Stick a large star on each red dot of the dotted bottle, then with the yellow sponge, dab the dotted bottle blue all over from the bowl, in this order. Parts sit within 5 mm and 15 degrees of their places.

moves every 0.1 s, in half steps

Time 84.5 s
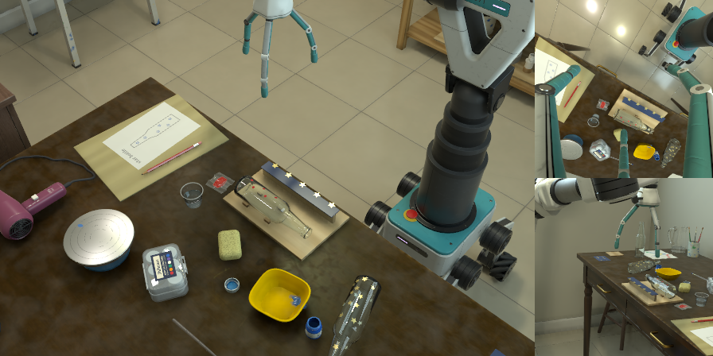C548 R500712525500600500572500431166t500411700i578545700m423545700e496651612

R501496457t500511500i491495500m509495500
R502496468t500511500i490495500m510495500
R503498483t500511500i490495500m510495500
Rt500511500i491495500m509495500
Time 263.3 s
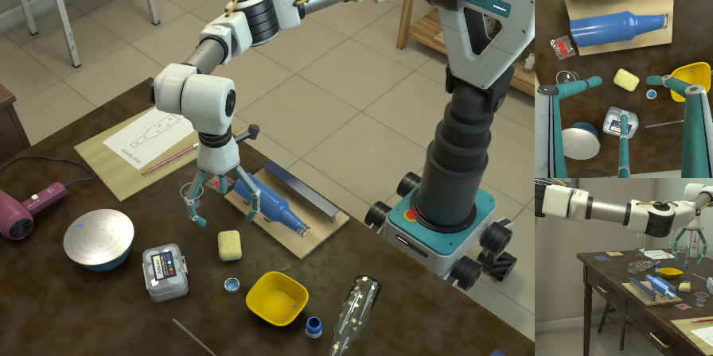C548 R474740446500600500511500401092t500448699i546526699m454526699e490685532

hold
hold
hold
hold
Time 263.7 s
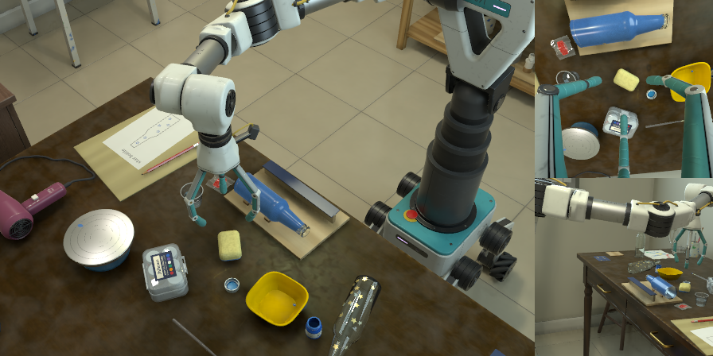C548 R474740446500600500511500401092t500448699i546526699m454526699e490685532

hold
hold
hold
hold
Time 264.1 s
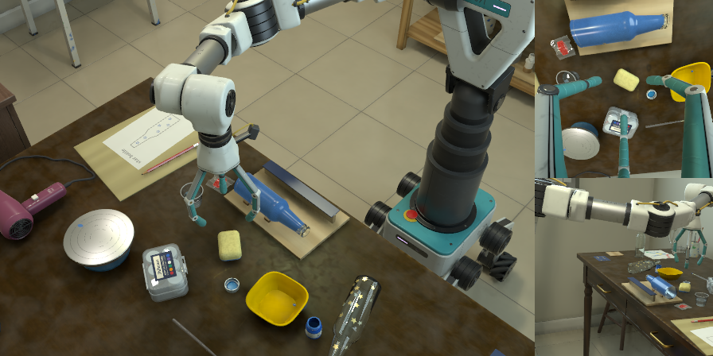C548 R474740446500600500511500401092t500448699i546526699m454526699e490685532

done
